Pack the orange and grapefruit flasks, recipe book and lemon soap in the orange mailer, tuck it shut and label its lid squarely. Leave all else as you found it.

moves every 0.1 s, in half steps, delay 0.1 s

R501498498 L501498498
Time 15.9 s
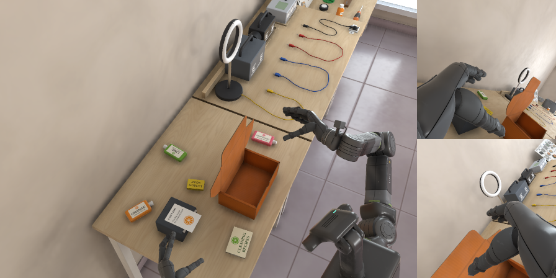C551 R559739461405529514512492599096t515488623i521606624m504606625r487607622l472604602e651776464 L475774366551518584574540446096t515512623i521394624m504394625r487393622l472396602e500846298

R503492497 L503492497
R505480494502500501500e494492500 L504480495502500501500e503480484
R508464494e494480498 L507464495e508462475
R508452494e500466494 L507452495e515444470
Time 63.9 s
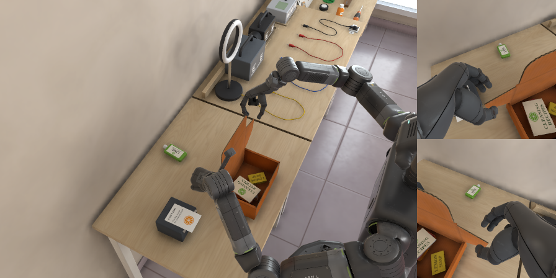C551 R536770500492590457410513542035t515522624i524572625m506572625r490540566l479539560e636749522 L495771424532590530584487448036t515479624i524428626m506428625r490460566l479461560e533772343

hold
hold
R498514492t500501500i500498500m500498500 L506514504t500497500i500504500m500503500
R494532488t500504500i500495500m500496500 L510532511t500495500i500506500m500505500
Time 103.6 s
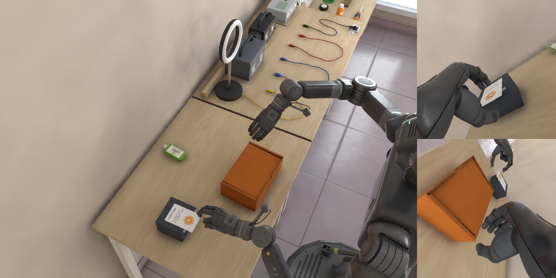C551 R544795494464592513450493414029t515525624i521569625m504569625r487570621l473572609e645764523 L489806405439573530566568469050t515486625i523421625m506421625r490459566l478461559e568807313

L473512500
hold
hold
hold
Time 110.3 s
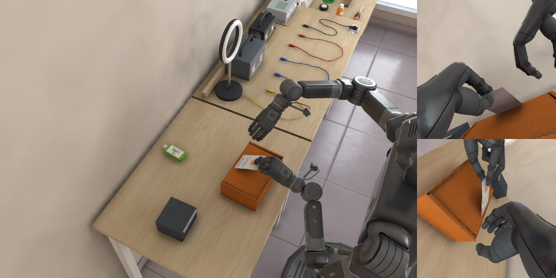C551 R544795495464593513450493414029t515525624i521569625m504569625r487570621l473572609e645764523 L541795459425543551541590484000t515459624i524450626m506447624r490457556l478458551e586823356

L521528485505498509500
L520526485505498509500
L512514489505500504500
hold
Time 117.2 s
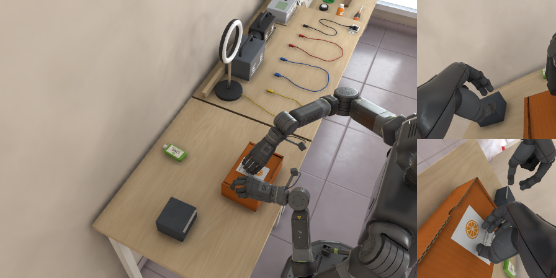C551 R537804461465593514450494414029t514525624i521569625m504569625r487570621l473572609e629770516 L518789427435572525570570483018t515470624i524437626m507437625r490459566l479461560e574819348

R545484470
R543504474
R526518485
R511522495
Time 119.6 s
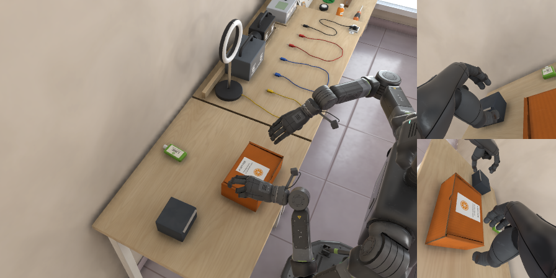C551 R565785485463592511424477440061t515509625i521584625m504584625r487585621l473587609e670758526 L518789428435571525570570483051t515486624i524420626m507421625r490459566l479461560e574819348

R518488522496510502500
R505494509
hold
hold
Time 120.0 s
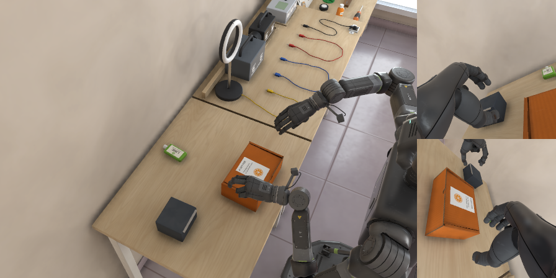C551 R570782491463592511419474447061t515509625i521584625m504584625r487585621l473587609e679754525 L518789428435571525570570483051t515486624i524420626m507421625r490459566l479461560e574819348

hold
R501498497
hold
hold
R499498498
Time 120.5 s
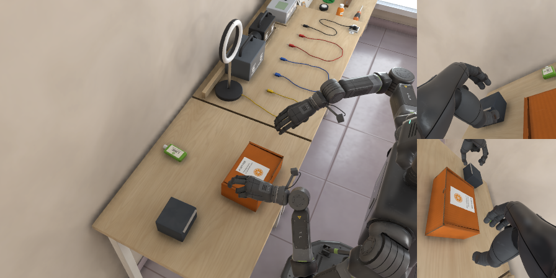C551 R570782491463592511419474447061t515509625i521584625m504584625r487585621l473587609e679754525 L518789428435571525570570483051t515486624i524420626m507421625r490459566l479461560e574819348

hold
hold
hold
hold
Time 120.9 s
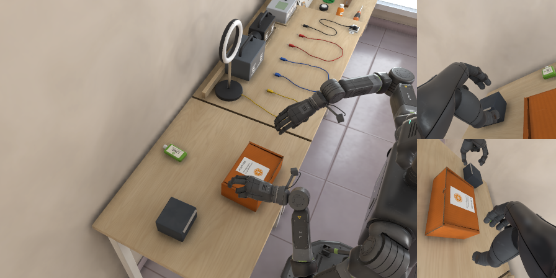C551 R570782491463592511419474447061t515509625i521584625m504584625r487585621l473587609e678754525 L518789428435571525570570483051t515486624i524420626m507421625r490459566l479461560e574819348

hold
hold
hold
hold
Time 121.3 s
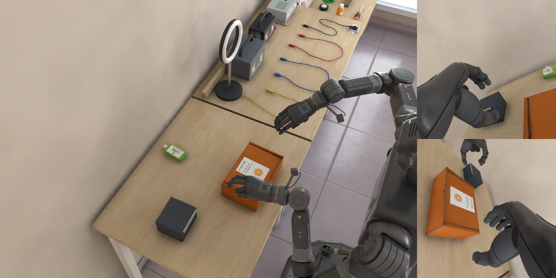C551 R570782491463592511419474447061t515509625i521584625m504584625r487585621l473587609e678754525 L518789428435571525570570483051t515486624i524420626m507421625r490459566l479461560e574819348

done
